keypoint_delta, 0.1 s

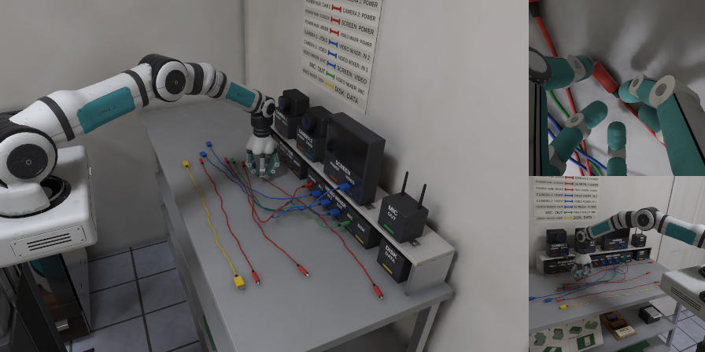R -11 724 1183, -2 100 1, 63 2 -77, 51, tips 0 -44 146, 16 -5 147, 17 23 147, -17 23 147, -16 -5 147. Base. Camera 755, 0 53 85, 100 0 0

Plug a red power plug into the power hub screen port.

R500509500497500504502501497t500499500i500500500m500500500r500500500l500500500 B500500500
